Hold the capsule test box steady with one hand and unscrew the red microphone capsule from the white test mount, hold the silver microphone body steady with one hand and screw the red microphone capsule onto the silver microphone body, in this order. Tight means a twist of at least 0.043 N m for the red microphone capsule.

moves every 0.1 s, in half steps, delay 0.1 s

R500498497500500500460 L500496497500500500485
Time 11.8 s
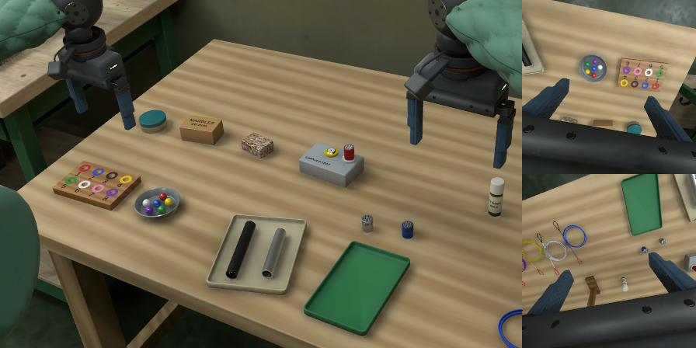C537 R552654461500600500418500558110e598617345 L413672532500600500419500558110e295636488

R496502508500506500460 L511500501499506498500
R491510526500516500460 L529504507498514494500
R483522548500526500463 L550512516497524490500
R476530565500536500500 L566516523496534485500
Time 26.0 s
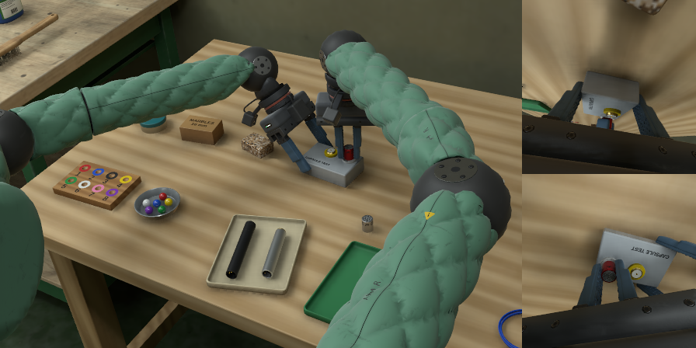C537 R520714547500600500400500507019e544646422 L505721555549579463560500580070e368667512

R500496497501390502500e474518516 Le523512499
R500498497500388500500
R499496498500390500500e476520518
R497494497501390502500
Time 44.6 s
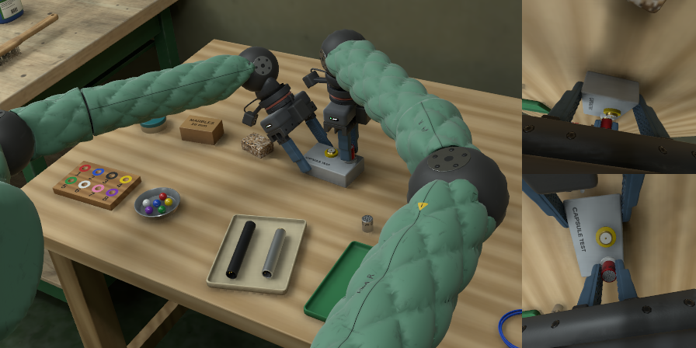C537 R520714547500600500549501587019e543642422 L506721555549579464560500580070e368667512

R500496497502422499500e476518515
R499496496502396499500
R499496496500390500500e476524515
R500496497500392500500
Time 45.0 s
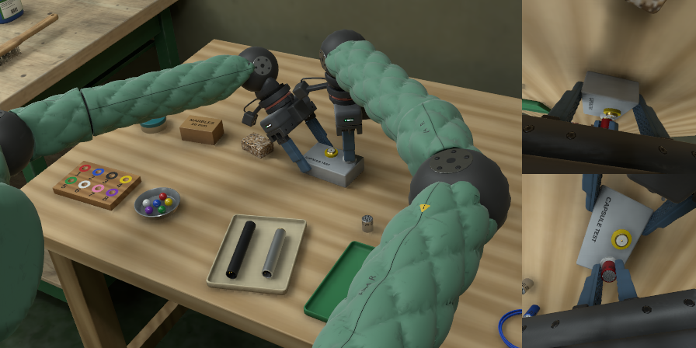C537 R520714547500600500491500600019e543643422 L505721555549579464560500580070e368667512

R500496497500390500500e474522516
R500496497501390502500
R500496497501390502500
R500498497500390500500e475524513
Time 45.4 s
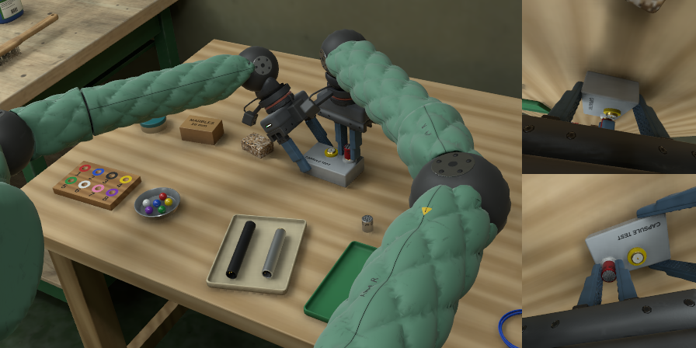C537 R520714547500600500420500560019e544644422 L505721555549580464560500580070e368667512

R500496497500392500500
R500496497501390502500e478522514
R500496497501390502500
R499496496500388500500e474520516
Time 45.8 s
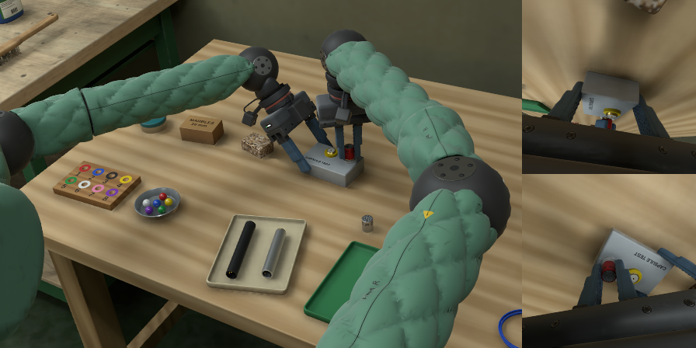C537 R520714548500600500402500481019e544646422 L506721555549579464559500580070e368667512

R499496496500392500500
R499496498501392502500e475518513
R500496497501388502500
R500494497500390500500
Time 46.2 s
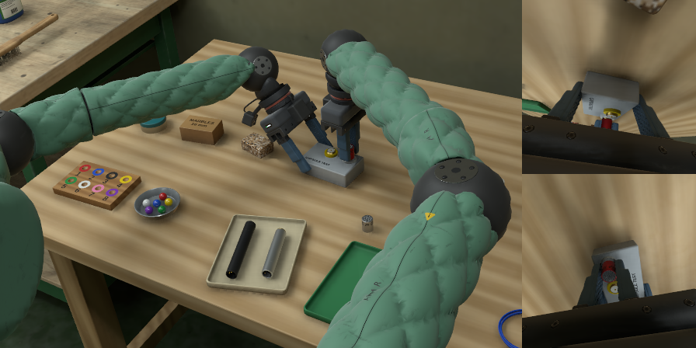C537 R520714547500600500448500415019e544647422 L505721555549579464560500580070e368667512

R500494497500390500500e475520513
R499494496501388502500
R499494496501388502500e476514515 Le523512499
R499494496500390500500
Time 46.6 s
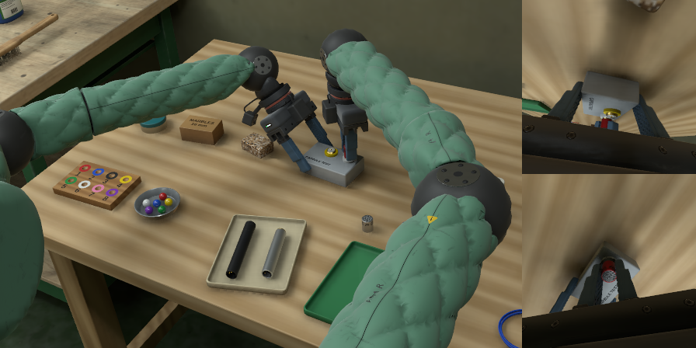C537 R520714547500600500529500404019e544648422 L505721555549579464560500580070e368667512

R499492498500392500500
R499494498501390502500e476518515
R500494497501392502500
R500494494501424502500
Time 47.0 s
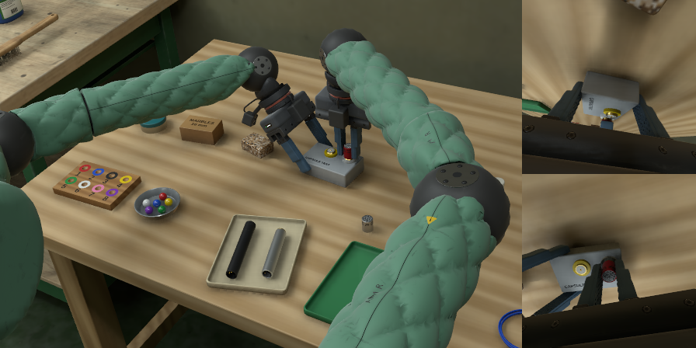C537 R520713548500600500591500458019e544648422 L505721555549579464560500580070e368667512

R500498494500470500500
hold
hold
L500494497500500500521
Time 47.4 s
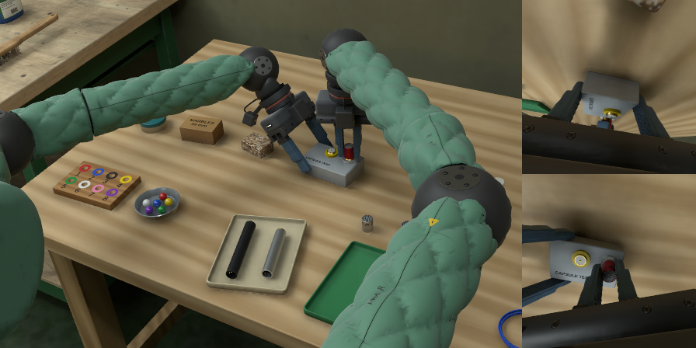C537 R520713547500600500598500480019e544649422 L506721555549579464560500580070e368667512

hold
hold
hold
hold
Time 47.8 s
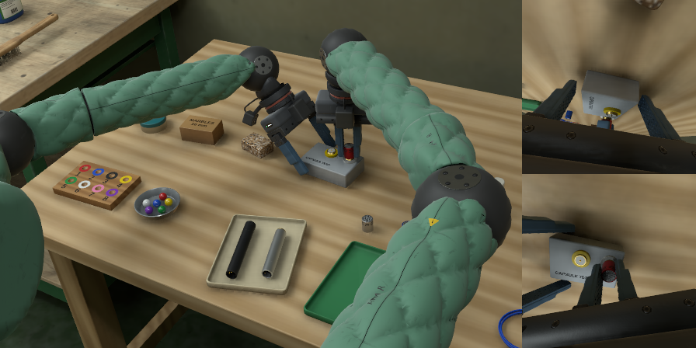C537 R520713547500600500598500480019e544649422 L506721555549579464560500580091e368667512

R500486497 L497484500
R500470497e476494515 L494466502e520506502
R504450486e491482505 L488442502e511480504
R510434471e509480492 L483424501
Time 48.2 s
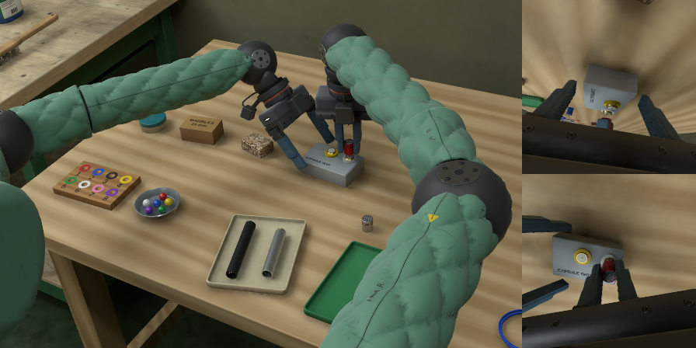C537 R520710547500600500598500480019e544647422 L505717555549579463560500580091e368667512

R523438444e539484472 L479422478501504507500
R533452421e561484454 L472444442499510517500
R542462407e570488444 L470468418500518518500
R541464406e568490438 L470494405503530516460
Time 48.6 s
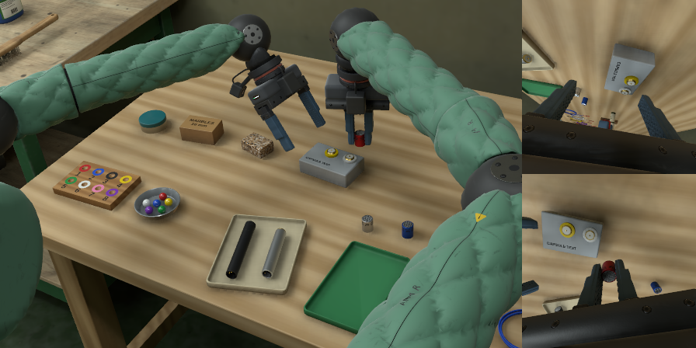C537 R526698534500600501598500480019e557639412 L499703548541583461564505577091e364657512

R538464408 L472506401506542513460
R535466411 L471510399508554506460
R531470422 L471510399507560502500e517510501
R527474433 L469508398505562503500e523506502
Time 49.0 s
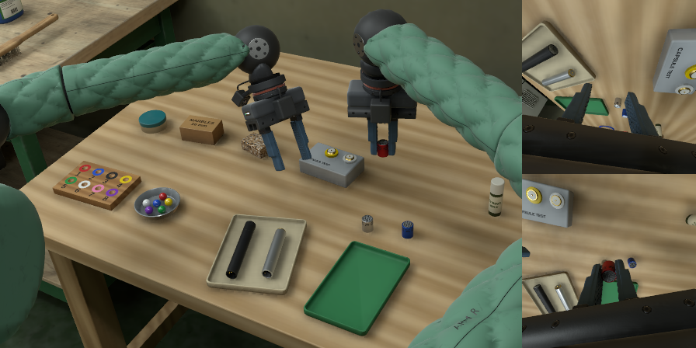C537 R533692517500600501598500480019e574635396 L494704529523587456582507557049e360656512

R523478447 L472506401501560502500e525508502
R516484460500498500500 L474508407499560498500e528512502
R509490477 L476506418497560497500
L481502430496558493500
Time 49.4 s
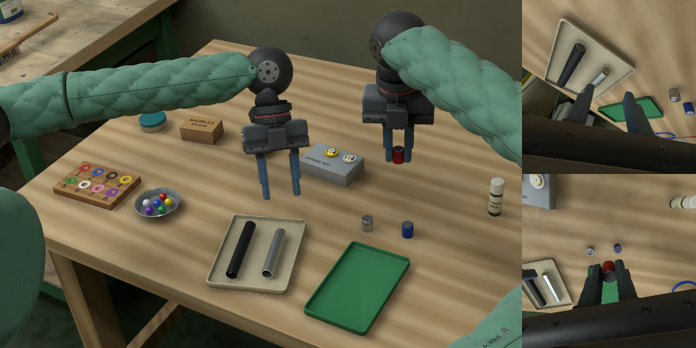C537 R538687505500600500598500480019e581633385 L487706507500588453599505510042e361656512

R500496497 L485502448495546491500
L488502458495536494500
L494498474496522498500
hold
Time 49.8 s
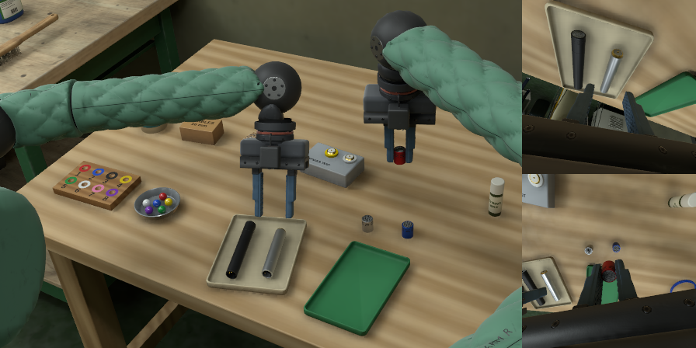C537 R538687504500600500598500480019e582633385 L484707496489587452597500478042e363658512

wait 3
L500498497
hold
hold
L496506480502500499490e507506499
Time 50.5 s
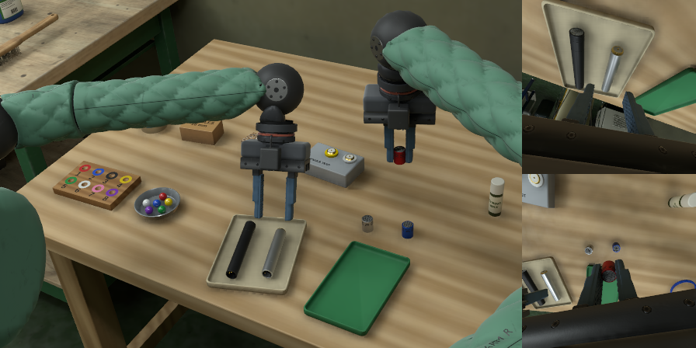C537 R538687504500600500598500480019e582633385 L484707496488586451597500476042e364659512

L492518460e502512499
L488524448e499518498
L488528445e499522498
L491526455e502518499
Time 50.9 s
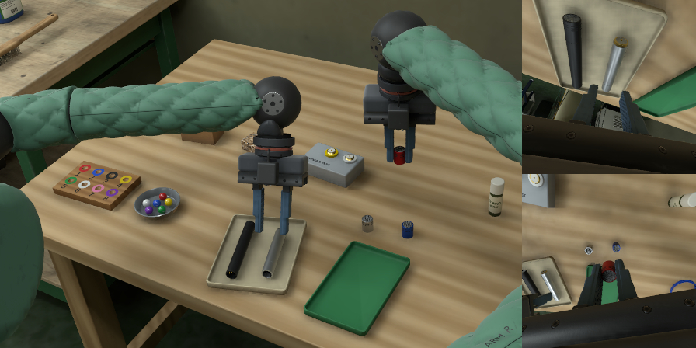C537 R538687504500600500598500480019e582633385 L482711489489587452597500476032e362660512

L492530465
L495530478
L499528490
L500524494
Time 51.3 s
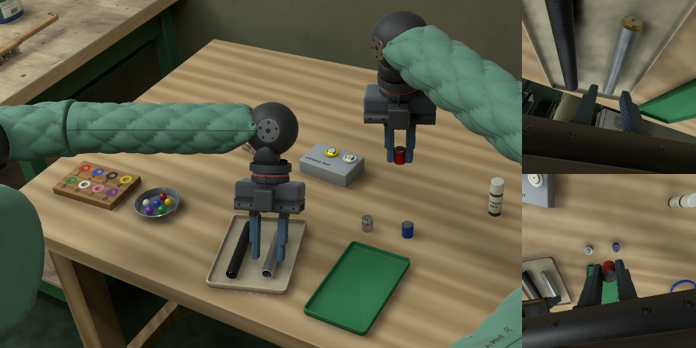C537 R538687504500600500598500480019e582633385 L480718482489587452597500476032e360663512

L500516497
L499506498
hold
hold
